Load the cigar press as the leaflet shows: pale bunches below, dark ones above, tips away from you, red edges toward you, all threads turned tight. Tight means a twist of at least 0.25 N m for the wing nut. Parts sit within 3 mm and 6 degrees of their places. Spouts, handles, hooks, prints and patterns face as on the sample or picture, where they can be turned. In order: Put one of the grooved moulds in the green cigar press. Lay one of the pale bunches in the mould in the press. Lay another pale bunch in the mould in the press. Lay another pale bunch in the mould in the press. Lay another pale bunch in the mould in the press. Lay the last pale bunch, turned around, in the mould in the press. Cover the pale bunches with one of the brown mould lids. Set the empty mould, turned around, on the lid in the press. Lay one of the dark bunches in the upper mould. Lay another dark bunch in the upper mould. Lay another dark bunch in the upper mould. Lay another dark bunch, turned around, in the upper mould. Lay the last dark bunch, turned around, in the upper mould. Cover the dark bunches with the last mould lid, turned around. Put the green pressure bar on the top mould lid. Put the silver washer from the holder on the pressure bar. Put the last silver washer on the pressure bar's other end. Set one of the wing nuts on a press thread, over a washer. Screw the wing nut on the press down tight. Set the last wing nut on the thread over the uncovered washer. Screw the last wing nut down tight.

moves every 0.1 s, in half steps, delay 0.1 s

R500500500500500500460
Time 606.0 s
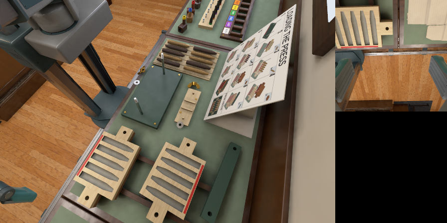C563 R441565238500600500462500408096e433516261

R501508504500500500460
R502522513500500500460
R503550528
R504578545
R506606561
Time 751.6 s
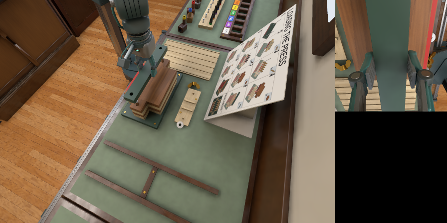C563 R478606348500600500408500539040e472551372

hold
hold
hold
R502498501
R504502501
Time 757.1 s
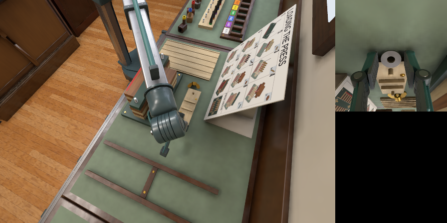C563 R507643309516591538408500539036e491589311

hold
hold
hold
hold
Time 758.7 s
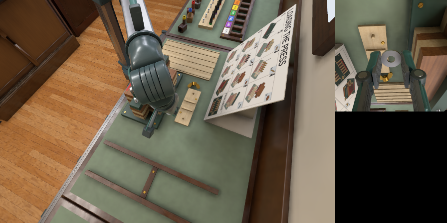C563 R495614312510597522408500539027e485562323

R380436541475500511500
R387454537477500512500
R400478531478500510500
R421502525480500508500
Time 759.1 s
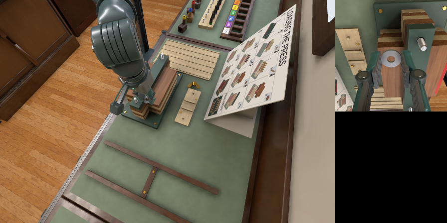C563 R477605319504599509408500539027e471551336

R446516516483500507500
R467520510
hold
hold
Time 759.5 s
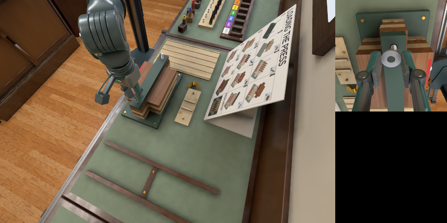C563 R468606321501600501408500539027e464551345

hold
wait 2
R500502500
R500506500
R500512500502500501500
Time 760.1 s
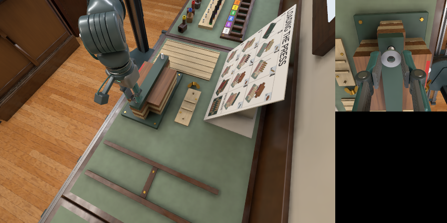C563 R468607321501600501408500539027e463552346

R500520500
R502528501
R502532501
R500528500
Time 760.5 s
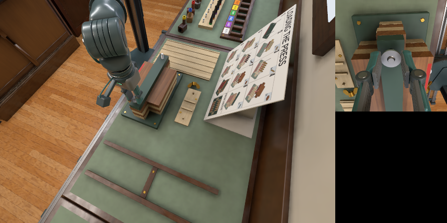C563 R468610321500600501408500539027e464554345

R500522500
hold
R500508500500500500510
hold
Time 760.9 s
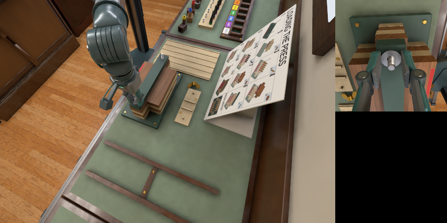C563 R468614321500600501408500539027e464558345

hold
hold
hold
hold
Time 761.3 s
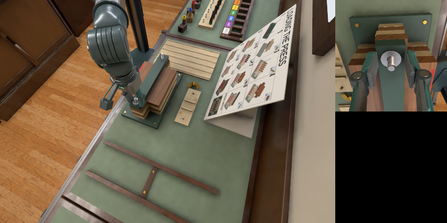C563 R468614321500600501408500539037e464558345

R500500500
R499492502500498500500
R498484508500494500500
R493474527500474500500
R487470553500448500500
R477476589498410499500
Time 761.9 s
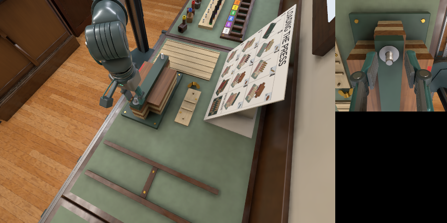C563 R467611323500600501406500533037e463556346

R470486619498380499500
R466496638498362499500
R464504644498354499500
R466516638500360500500
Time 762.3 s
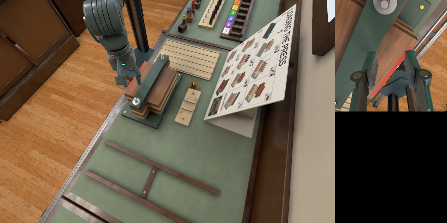C563 R463609341500600500404500473037e460554363

R468530626500370500500
R474556605500392500500
R480580582500414500500
R486604556500440500500
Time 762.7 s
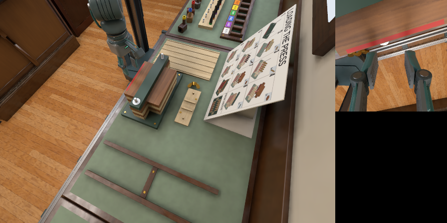C563 R459615360500600500442500419037e455558383

R491618535500462500500
R494608517
R498588508
R499554504
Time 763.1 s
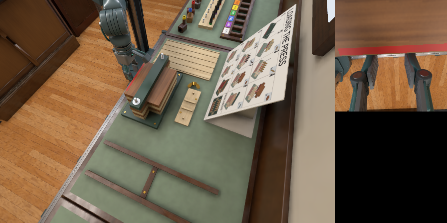C563 R457632366500600500460500408037e453572391

hold
hold
hold
hold
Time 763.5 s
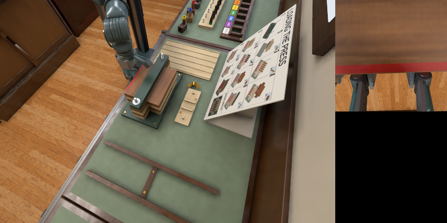C563 R457636366500600500461500408037e453577391

R500504500
R502510501
R502518501
R502526501502498501500
R500532500
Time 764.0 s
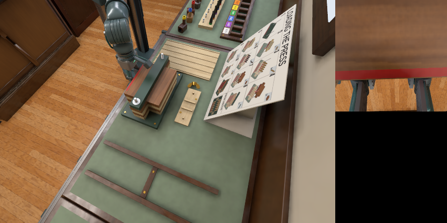C563 R457638366500600500461500408037e453579391

R500532500
R500528500
R500520500
hold
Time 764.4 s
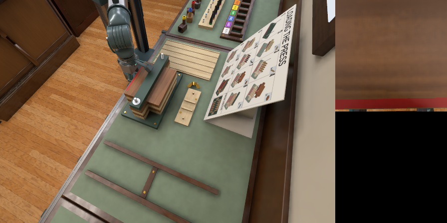C563 R457643366500600500462500408037e454583391

hold
hold
R500502500500500500463
hold
hold
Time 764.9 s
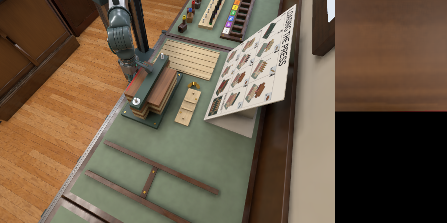C563 R457644366500600500462500408037e454584391

hold
hold
hold
R500500500
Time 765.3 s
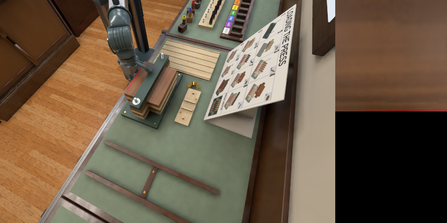C563 R457644366500600500462500408026e454584391

R500492500
R500478500
R500450500
R500420500
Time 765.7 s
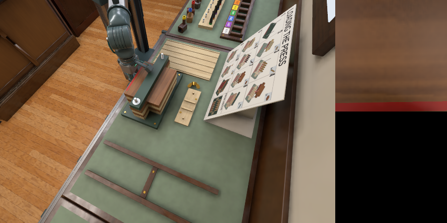C563 R457642366500600500462500408026e454583391

R502390501
R506370502
R514366502
R525374506
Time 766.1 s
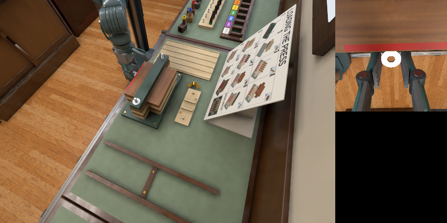C563 R458626366500600500462500408026e454571391

R543394510
R564416516
R587444522
R608466529
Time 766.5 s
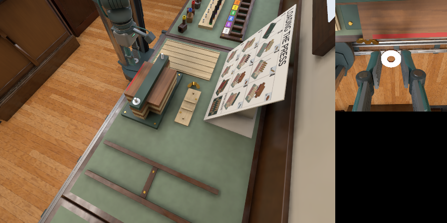C563 R464609368500600500462500408026e458555392

R620486532
R622498533
R603504527
R577504521
